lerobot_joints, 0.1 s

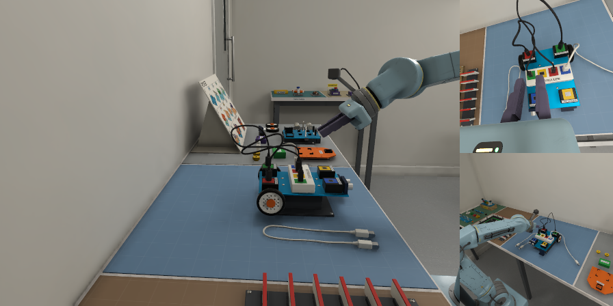R joints 16 -15 7 120 18 26 146, 469 -34 199, 81 0 -58, 0 -100 0, 19. Torso joints 246. Base. Camera 609 757 376, 9 -95 -29, -100 -9 -1
{"j1.pos": 16.3, "j2.pos": -15.1, "j3.pos": 6.6, "j4.pos": 120.1, "j5.pos": 17.7, "j6.pos": 25.9, "j7.pos": 146.4, "grip.pos": 26, "t1.pos": 246.1, "forward.pos": 0.0, "left.pos": 0.0, "turn_left.pos": 0.0}

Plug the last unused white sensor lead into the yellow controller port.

{"j1.pos": 16.3, "j2.pos": -15.1, "j3.pos": 6.5, "j4.pos": 120.1, "j5.pos": 17.8, "j6.pos": 25.9, "j7.pos": 146.2, "grip.pos": 26, "t1.pos": 246.1, "forward.pos": 0.6, "left.pos": 47.0, "turn_left.pos": 0.0}
